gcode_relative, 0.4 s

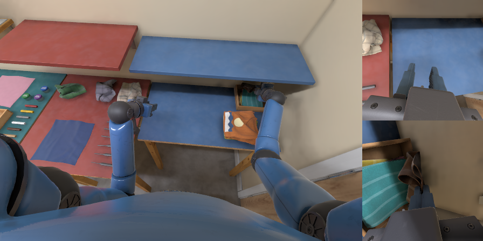R 773 -374 913, 84 -1 -55, 55 -1 84, 4. L 504 191 1015, 68 -18 -71, -26 -97 0, 31. Base. Camera 98 7 1585, 51 6 -86, 11 -99 0

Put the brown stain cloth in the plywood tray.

T1 G91 G1 X-20.3 Y0.9 Z-9.5 A-0.2 B5.2 C0.0 S0.0
